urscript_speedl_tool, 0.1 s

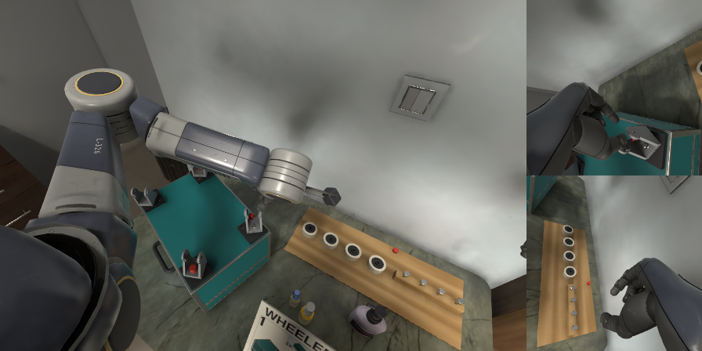R 487 401 159, 0 100 0, -40 0 92, 17, tips 15 25 125, 15 69 126, 6 43 75, -10 40 66, -22 39 60. L -6 462 340, -32 95 -2, -11 -5 -99, 9, tips 15 -30 124, 15 -63 125, 7 -43 74, -10 -40 66, -22 -39 60. Base. Camera 741, 0 74 68, 100 0 0

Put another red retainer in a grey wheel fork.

speedl(in_tool([0.000, 0.000, 0.000, 0.00, 0.00, 0.00]), a=5) # right
rq_move(210) # right
set_thumb([0.000, 0.000, 0.000]) # right
set_index([0.000, 0.000, 0.000]) # right
set_middle([0.000, 0.000, 0.000]) # right
set_ring([0.000, 0.000, 0.000]) # right
set_little([0.000, 0.000, 0.000]) # right
speedl(in_tool([-0.017, -0.002, 0.049, -0.24, 0.11, 0.09]), a=5) # left
rq_move(233) # left
set_thumb([0.000, 0.000, 0.000]) # left
set_index([0.000, 0.000, 0.000]) # left
set_middle([0.000, 0.000, 0.000]) # left
set_ring([0.000, 0.000, 0.000]) # left
set_little([0.000, 0.000, 0.000]) # left
set_base([0.000, 0.000, 0.00])
